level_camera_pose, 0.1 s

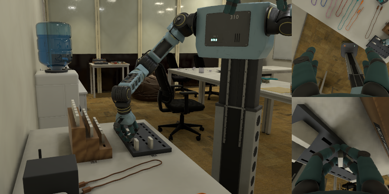R -77 418 1116, 11 96 26, -92 0 38, 0, tips 19 -7 131, 19 7 131, -19 13 131, -19 -12 131. L 280 -93 698, 0 100 0, -77 0 64, 112, tips 19 66 131, 19 -66 131, -19 -66 131, -19 66 131. Base. Camera 468, 0 20 98, 100 -1 0
R481605529511596526408500538000t500500500i500500500m500500500r500500500 L570477424500600500423500564112t500500500i500500500m500500500r500500500 B500500500

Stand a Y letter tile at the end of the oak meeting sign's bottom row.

R480601529t500509495i500485491m500481491r500519492
